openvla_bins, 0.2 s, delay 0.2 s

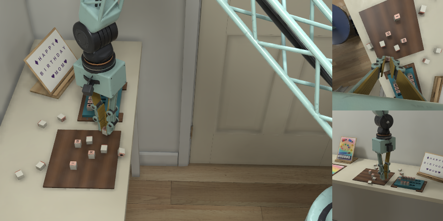R -182 42 1361, -1 71 70, -88 -34 33, 17. Base. Camera 1035, 1 -71 -70

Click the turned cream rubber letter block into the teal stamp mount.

118 104 150 128 113 115 13 128 128 128
